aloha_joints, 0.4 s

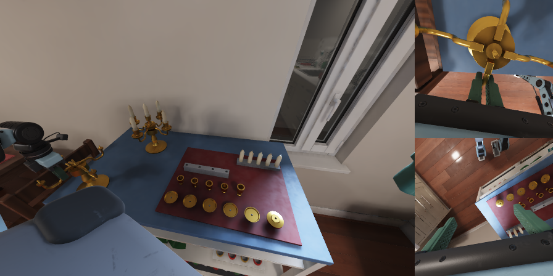R joints 138 34 -67 109 127 -115 88, 335 -146 480, 0 0 -100, 0 100 0, 110. L joints 94 118 -91 93 96 -74 164, 179 718 144, 0 1 -100, 16 -99 -1, 9. Torso joints 451. Base. Head 30 36. Camera 162 44 591, 70 40 -59, 50 -87 0
[1.647, 2.055, -1.589, 1.626, 1.683, -1.285, 2.862, 0.08, 2.415, 0.600, -1.176, 1.908, 2.217, -2.004, 1.540, 1.00, 0.451, 0.000, 0.000, 0.000, 0.525, 0.635]

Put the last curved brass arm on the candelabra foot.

[1.644, 2.048, -1.610, 1.622, 1.683, -1.261, 2.862, 0.00, 2.415, 0.600, -1.176, 1.908, 2.217, -2.004, 1.540, 1.00, 0.451, 0.000, 0.000, 0.000, 0.525, 0.635]
